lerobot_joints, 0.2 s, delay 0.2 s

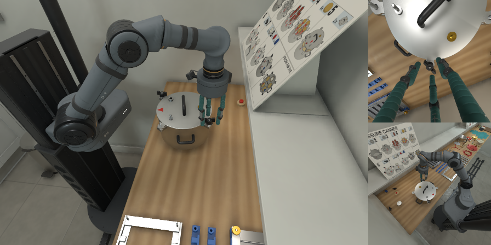R joints 46 -84 37 71 -25 86 -12, 512 152 167, 0 0 -100, -41 91 0, 51. Torso joints 714. Base. Camera 626 -389 712, -26 65 -72, 94 34 -4
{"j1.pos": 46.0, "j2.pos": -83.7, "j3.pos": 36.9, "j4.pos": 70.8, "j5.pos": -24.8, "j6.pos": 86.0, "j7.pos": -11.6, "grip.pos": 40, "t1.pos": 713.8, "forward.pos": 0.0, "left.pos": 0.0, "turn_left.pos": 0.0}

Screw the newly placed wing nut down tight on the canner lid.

{"j1.pos": 46.2, "j2.pos": -83.8, "j3.pos": 37.1, "j4.pos": 70.9, "j5.pos": -24.7, "j6.pos": 85.6, "j7.pos": -11.2, "grip.pos": 12, "t1.pos": 713.8, "forward.pos": 0.0, "left.pos": 0.0, "turn_left.pos": 0.0}
